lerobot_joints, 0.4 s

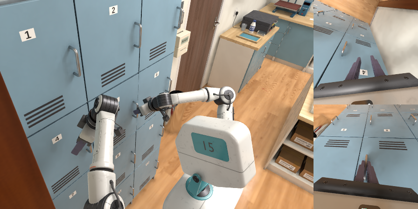R joints -33 140 58 106 -89 71 -110, 561 -220 1142, 67 -11 -73, 15 99 0, 10. L joints 150 20 -112 70 -67 103 -110, 505 193 1271, 41 24 -88, -50 87 0, 38. Torso joints 299. Camera -24 501 1976, 42 -65 -64, -79 -60 9
{"right_j1.pos": -33.5, "right_j2.pos": 140.2, "right_j3.pos": 58.4, "right_j4.pos": 106.4, "right_j5.pos": -88.6, "right_j6.pos": 70.8, "right_j7.pos": -109.9, "right_grip.pos": 8, "left_j1.pos": 149.9, "left_j2.pos": 20.0, "left_j3.pos": -112.3, "left_j4.pos": 70.0, "left_j5.pos": -66.6, "left_j6.pos": 103.0, "left_j7.pos": -109.9, "left_grip.pos": 30, "t1.pos": 299.3}

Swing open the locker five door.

{"right_j1.pos": -29.3, "right_j2.pos": 131.8, "right_j3.pos": 60.5, "right_j4.pos": 117.0, "right_j5.pos": -86.4, "right_j6.pos": 69.3, "right_j7.pos": -116.1, "right_grip.pos": 0, "left_j1.pos": 150.0, "left_j2.pos": 20.0, "left_j3.pos": -112.2, "left_j4.pos": 69.8, "left_j5.pos": -66.6, "left_j6.pos": 103.1, "left_j7.pos": -110.1, "left_grip.pos": 30, "t1.pos": 298.2}
